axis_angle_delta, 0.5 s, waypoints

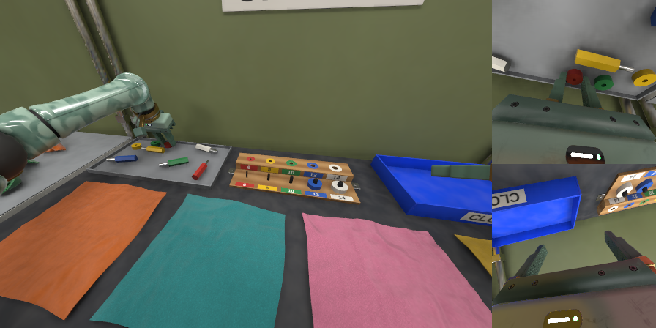R 645 -274 130, 74 34 -58, -37 93 8, 110. L 701 494 23, 34 6 -94, -16 99 0, 29. Base. Head 20 36. Camera 287 30 317, 76 28 -58, 34 -94 0

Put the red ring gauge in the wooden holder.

right position: 0.0 0.0 0.0
left position: -0.4 -1.7 4.3; rotation: -0.06 -0.04 -1.00 0.5; gripper: 0.0
base: 0.0 0.0 0.0
